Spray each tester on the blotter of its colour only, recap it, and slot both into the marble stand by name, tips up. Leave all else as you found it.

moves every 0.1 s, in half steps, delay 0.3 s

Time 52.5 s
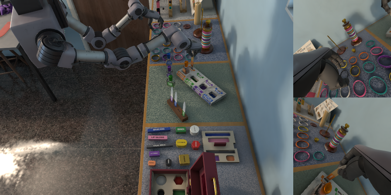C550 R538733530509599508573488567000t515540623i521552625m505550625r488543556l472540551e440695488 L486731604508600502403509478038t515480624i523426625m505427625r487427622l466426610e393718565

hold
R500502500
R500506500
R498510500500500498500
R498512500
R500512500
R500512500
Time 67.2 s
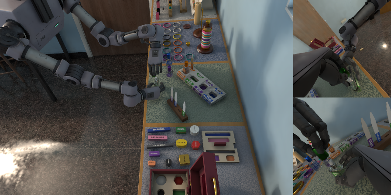C550 R481757495519543588598500479038t515520624i523574625m505573625r489540566l473538559e373709477 L475734499498599489519511598014t516468624i522439625m505439625r489445622l470444610e409707552

R444416392459506513500t500503500i500496500m500497500 L482496495498508502500t502476491
R445426398453506513500t500506500i500495500m500495500
R449440405451508515500t500509500i500495500m500495500
R452452415451508515500t500504500i499495500m500495500 Lt503477492i499512496
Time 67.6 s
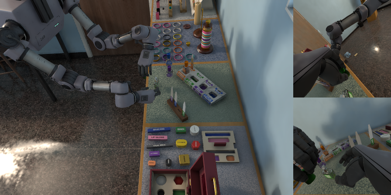C550 R472744474520559578597501475038t515520624i523574625m505573625r489540566l473538559e364717476 L464732497496599487532514594014t516468624i522440625m505439625r489445622l470444610e405710549

R454458421451506515500t500503500i499495500m500495500
R454460421449506516500i500499500m500499500
R456462423449506518500t501509498i500496499m500496499r500500499l500500499
R456464423449508518500t500501500i500498500m500498500r500500501l500500501
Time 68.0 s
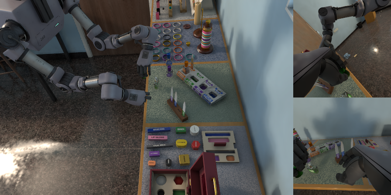C550 R461733455517583553595501469024t515528624i522567626m505567625r489540566l473538559e363718474 L464732497495599487533514593014t515468624i522440625m505439625r489445622l470444610e405710550

R459468429453506515500t501503499i500497499m500498499r500500501l500499500
R463470434457506513500t501510497i499494498m500495498r500501498l500500498
R475478452467504510500t500499500i500500501m500500501r500501500l500500499
R484486471478502508500t500504499i500498500m500497500r500500499
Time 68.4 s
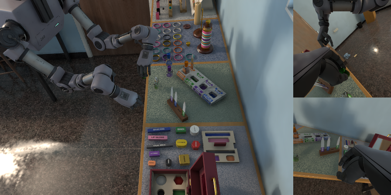C550 R452726437509597520593499463016t515532624i522563625m505563625r489540566l473538559e365716474 L464732497495599487533514593014t515468624i522440625m505439625r489445622l470444610e405710550

R493496488490500505500t499493502i500503501m500503501r500499501l500500502
R498498496i500502500
Rr500500501
Rt500498501
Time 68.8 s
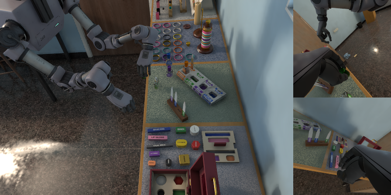C550 R447722428504600501592497461011t515535623i522561625m505561625r489541565l473538558e365716474 L464732497495599487533514593014t515468624i522440625m505439625r489445622l470444610e405710550

hold
B501498502
B502493508
B503484516
R500500496 B505475525
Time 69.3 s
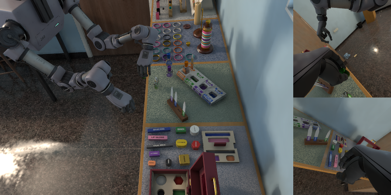C550 R447722428503600500592497461018t515530624i522563625m505564625r489540566l473538560e366716474 L464732497495599487533514593014t515468624i522440625m505439625r489445622l470444610e405710550

B507467534
B510459542
B512452550
B514446557
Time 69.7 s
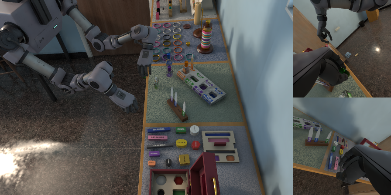C550 R452722427503600500594497467018t515530624i522563625m505564625r489540566l473538560e368716468 L464733497496599486527514595014t515468624i522440625m505439625r489445622l470444610e402710546

B515441561
B517436567
B518433570
B519430573
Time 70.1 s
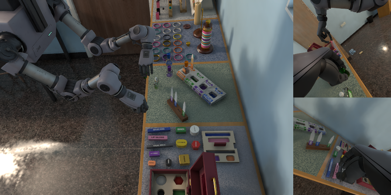C550 R465722426503600500598497483018t515530624i522563625m505564625r489540566l473538560e376716454 L466733497498599486511514598014t515468624i522440625m505439625r489445622l470444610e397710536

B519429574
B520428576
B520427577
B520429575
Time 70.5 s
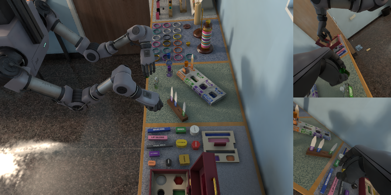C550 R482722428503600501600497503018t515530624i522563625m505564625r489540566l473538560e389715437 L469732498501599486491514599014t515468624i522440625m505439625r489445622l470444610e393710522

B519432571
B517435568
B515440563
B514444559
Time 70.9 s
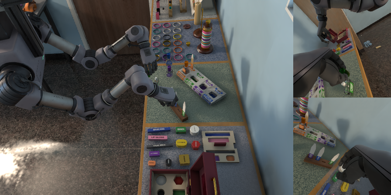C550 R499722433502600501597497524018t515530624i522563625m505564625r489540566l473538560e406715422 L471733499504599486470514594014t515468624i522440625m505439625r489445622l470444610e392710506

B513449553
B511456546
R500500502 B509464537
B507472530
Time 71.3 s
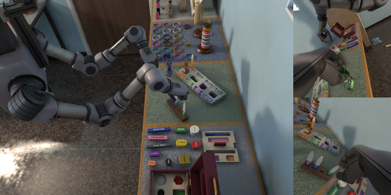C550 R510722440502600502592497539018t515530624i522563625m505564625r489540566l473538560e418715416 L472733500506599487456514589014t515468624i522440625m505439625r489445622l470444610e393710497

B504480521
B502489511
hold
hold
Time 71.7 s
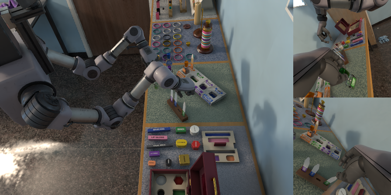C550 R518722445502600502588497548018t515530624i522563625m505564625r489540566l473538560e431715411 L474732501508599488447514584014t515468624i522440625m505439625r489445622l470444610e396710488

hold
R497518492500502500500
R497536482
R492558476498504500500
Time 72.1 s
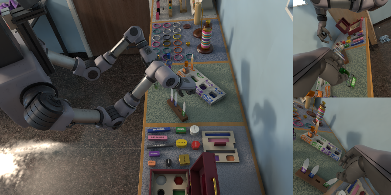C550 R518722446502600502587497549018t515530624i522563625m505564625r489540566l473538560e431716410 L474732502508599488447514583014t515468624i522440625m505439625r489445622l470444610e396710488

R492568478
R495566486
R498550494t500502500i500499500m500499500
R498528500t500505500i500495500m500496500
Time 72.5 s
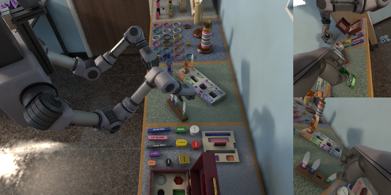C550 R517732442502600501588498547018t515530624i522563625m505564625r489540566l473538560e427720406 L474732501508599488447514583014t515468624i522440625m505439625r489445622l470444610e396710488

R500514502t500505500
Rt500505500i500495500m500496500
R500502500t500505500i500495500m500496500
Rt500505500i500495500m500496500
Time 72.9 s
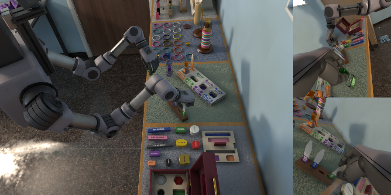C550 R516740441502600501588498547011t515534624i522560625m505561625r489540566l473538560e424722404 L474732502508599488447514583014t515468624i522440625m505439625r489445622l470444610e396710488

Rt500505500i500495500m500495500
Rt500505500i500495500m500495500
Rm500495500
Rt501504499i500498499m500499500
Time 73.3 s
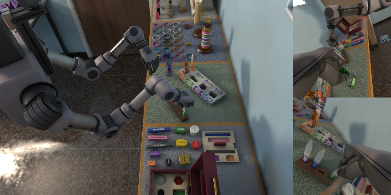C550 R516740441502600501588498547000t515540625i521554626m505556625r489540566l473538560e424722404 L474732502508599488447514583014t515468624i522440625m505439625r489445622l470444610e396710488

Rt501510496i500496498m500498498r500500498l500500498
Rt502515494i499493497m500496497r500500497 L500502498
R500494500t502515494i499492497m500494497r500500497l500500497 L503508490500502500500
R500482500i499491497m500494497r500500497 L505518482
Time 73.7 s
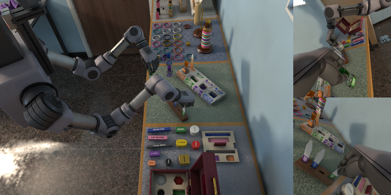C550 R516740441502600501588498547000t515540625i521553626m505554626r489540566l473538560e424722404 L474732502508599488447514583014t515468624i522440625m505439625r489445622l470444610e396710488

R502458500r500500497l500500498 L505524482500502500500
R504436506500502500500i499491496m500494497r500500497l500500498 L503524488
R510420523506504506500r500500497l500500498 L502514496
R513422545513506515500
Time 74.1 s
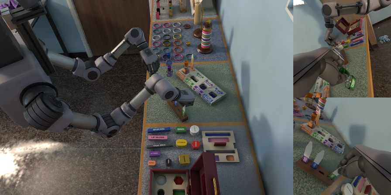C550 R516736441502600501588498547000t515542624i521553626m505554625r489540562l473538556e425721405 L474736499507599488448514584014t515468624i522440625m505439625r489445622l470444610e396710485

R515444571520512527500r500501497l500501498
R513476593524516534500
R507514606527520540500 L500500500
R500540606527524544500r500501499l500501498
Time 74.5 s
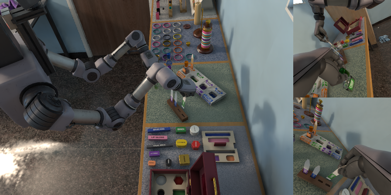C550 R518722450493599509590503543000t515542624i521553625m505553625r488541558l473538554e434713411 L475737498507599488448514584014t515468624i522440625m505439625r489445622l470444610e396711485

R489558605527528548500
R483564603526532550500
R477566594522534551500
R472562584520532551500
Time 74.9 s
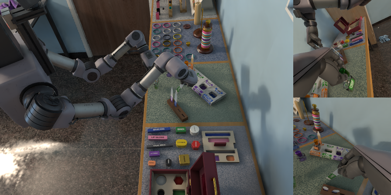C550 R517727472466589530592525530000t515542624i521553625m505553625r488542556l472539552e440704418 L475737498508599488448514584014t515468624i522440625m505439625r489445622l470444610e396711485

R472552560513524537500
R475542538508518524500
R481530519503510512500
R488518507
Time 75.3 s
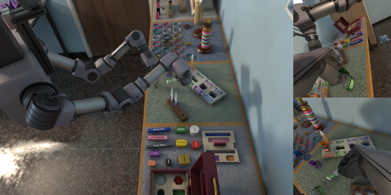C550 R511738489447570549584552517000t515542624i521553625m505553625r488542556l472539552e443697423 L475737498507599488448514584014t515468624i522440625m505439625r489445622l470444610e396711485

R496506502
R498502500500500498500
hold
hold
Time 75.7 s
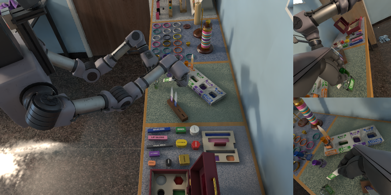C550 R508742492446566552582556514000t515542624i521553625m505553625r488542556l472539552e442697423 L475737498507599488448514584014t515468624i522440625m505439625r489445622l470444610e396711485

R498504502 L500512500
R494508502 L500524500
R494508502 L498530500
L498526500
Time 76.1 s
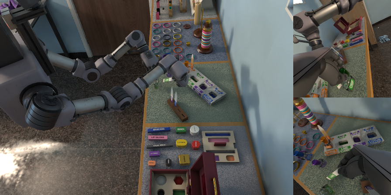C550 R508742492446566552582555514000t515542624i521553625m505553625r488542556l472539552e442698423 L475738498508599488448514584014t515468624i522440625m505439625r489445622l470444610e396711485

L500522500
L500518500500500502500
L498516498
L496516498500500502500
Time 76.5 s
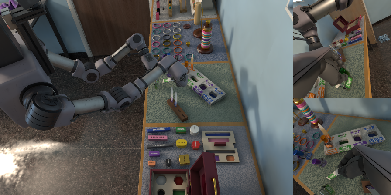C550 R507743493446566552582556514000t515542624i521553625m505553625r488542556l472539552e441698424 L475744498507599488448514584014t515468624i522440625m505439625r489445622l470444610e394712485

L494520498500500504500
L494518498
L494516498498500504500
hold
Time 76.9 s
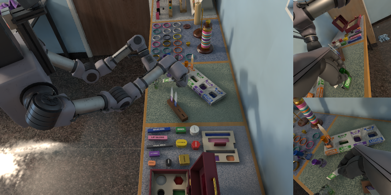C550 R508743493446567552582555514000t515542624i521553625m505553625r488542556l472539552e441698424 L475745498507599488448514584014t515468624i522440625m505439625r489446621l470444610e394712484

hold
hold
hold
hold
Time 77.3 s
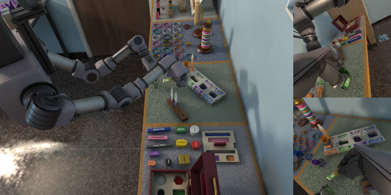C550 R508743493446567552582555514000t515542624i521553625m505553625r488542556l472539552e441698424 L475746498507599488448514584014t515468624i522440625m505439625r489446620l470444610e394712484

R496500498
R494500498
hold
R496502500 Lt502478492i499513495m500512494r500498502
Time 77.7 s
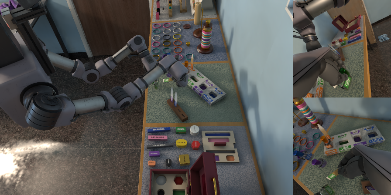C550 R508743493447567552582555514000t515542624i521553625m505553625r488542556l472539552e441699424 L475746498507599488448514584014t515468624i522440625m505439625r489446620l470444610e394712484

hold
R498498500 L490512501
R498486500 L483502509
R498470498 L467488522500498504500
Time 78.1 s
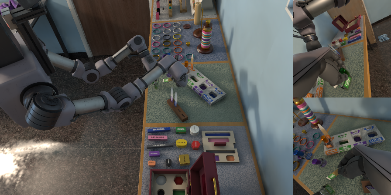C550 R507743493446567552582555514000t515542624i521553625m505553625r488542556l472539552e440699424 L475746498507599488448514584014t515468624i522440625m505440625r489446620l470444610e394712484

R498456500 L439466550502496504500
R498454500 L413452576502494504500i499512496r500501500
R500468502 L398452589504492504500
R500488502 L394472588504492502500
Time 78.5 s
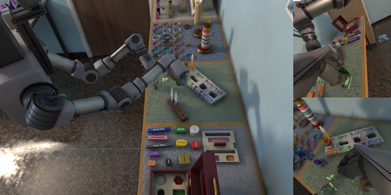C550 R507739492447567552582555513000t515542624i521553625m505553625r488542556l472539552e440699424 L471744501507599488447513584014t515468624i522440625m505440625r488444622l470444610e393713485

L390486582504492502500
L391492580502494502500
L395494580502494502500
L405494573502494502500
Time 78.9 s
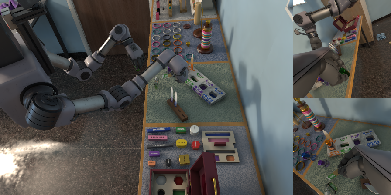C550 R507734493446566552582556514000t515542624i521553625m505553625r488542556l472539552e441698425 L448736520506600492442510581014t515468624i522440625m505440625r489445622l470444610e373720502

L428496553502494502500
L458498531
L485500511
hold
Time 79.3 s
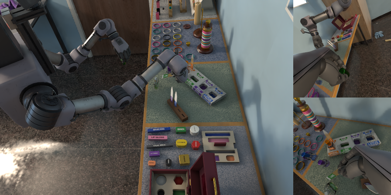C550 R507734493446566552582556514000t515542624i521553625m505553625r488542556l472539552e441698425 L428734534506600495439508579014t515468624i522440625m505440625r489445622l470444610e350719519

hold
hold
hold
hold
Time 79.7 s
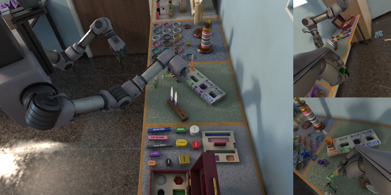C550 R507734493446566552582556514000t515542624i521553625m505553625r488542556l472539552e441698424 L426734535506600495438508578014t515468624i522440625m505440625r489445622l470444610e347718521

R502500500
hold
hold
hold
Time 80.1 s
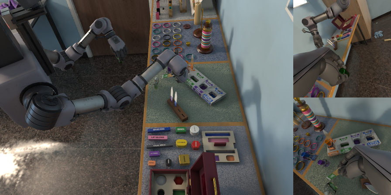C550 R507734493446566552582556514000t515542624i521553625m505553625r488542556l472539552e441698425 L426734535505600495438508578014t515468624i522440625m505440625r489445622l470444610e347718521

hold
B503498492
B507497476
L504500500 B511495458
